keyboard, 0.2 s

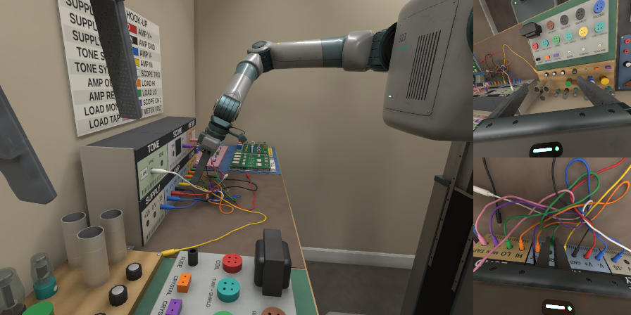R -128 314 808, -39 92 3, -9 0 -100, 11. L -135 53 236, 0 94 33, -16 33 -93, 128. Base. Camera 367, 1 28 96, 100 -3 0

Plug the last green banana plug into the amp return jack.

R> a5 w1 l1 x10
